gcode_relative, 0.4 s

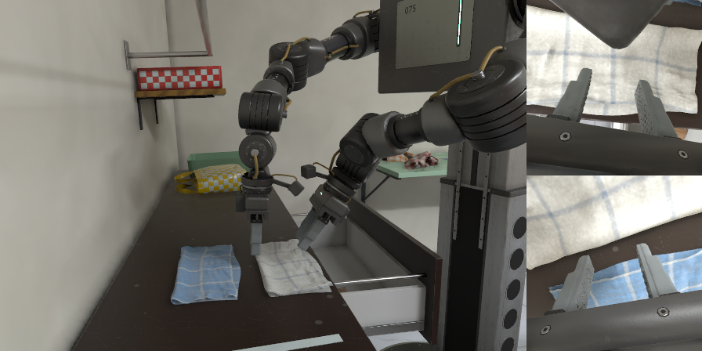R 595 -36 852, 6 -3 -100, 39 92 0, 48. L 500 4 858, 54 -23 -81, -39 -92 0, 48. Base. Camera 896 662 1162, -41 -89 -20, -90 43 -4

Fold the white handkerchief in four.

T1 G91 G1 X-2.8 Y8.0 Z-6.6 A-0.1 B0.2 C5.0 S48.0
T2 G91 G1 X6.9 Y-3.2 Z-9.7 A-0.1 B0.2 C5.4 S47.7
